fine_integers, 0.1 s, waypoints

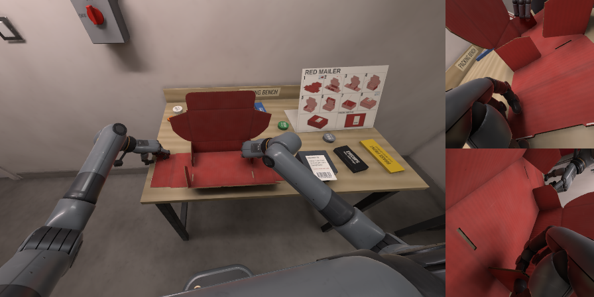R 554 -212 40, 54 -21 -81, 25 96 -8, 0, tips 18 32 106, 24 47 106, 6 45 63, -14 43 57. L 619 192 2, 4 -11 -99, -27 96 -12, 23, tips 18 -19 107, 26 -74 109, 6 -44 75, -13 -40 66. Base. Head -10 50. Camera 123 -12 619, 64 -11 -76, -17 -98 0
55438,-21165,4001,2932,25145,-2077,0,1825,3195,10577,2397,4696,10637,560,4483,6322,-1357,4300,5666,61881,19158,196,-4218,30839,-1781,2307,1754,-1911,10742,2640,-7351,10931,560,-4386,7546,-1310,-4015,6642,0,0,0,-1747,8714

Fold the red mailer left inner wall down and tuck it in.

55566,-21283,2793,2840,25334,-2233,0,2079,5088,9635,2295,2890,9075,560,4485,6313,-1343,4261,5664,62070,19167,-521,-4058,30758,-1750,2289,1753,-1931,10810,2634,-7365,10936,560,-4385,7572,-1312,-4016,6640,-3,2,4,-1732,8711
